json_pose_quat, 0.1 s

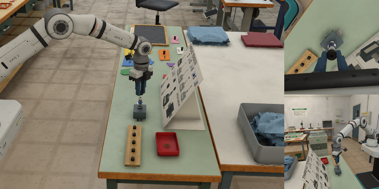R 673 310 131, 0 -1 -100, 65 76 0, 23. Base. Camera 682 -992 877, 0 86 -50, 100 2 3
{"arm": {"position": [0.673, 0.310, 0.131], "rotation": [0.001, 0.348, 0.937, -0.002], "gripper": 0.023}, "base": [0.000, 0.000, 0.000]}

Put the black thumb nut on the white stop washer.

{"arm": {"position": [0.673, 0.311, 0.122], "rotation": [0.001, 0.349, 0.937, -0.003], "gripper": 0.000}}
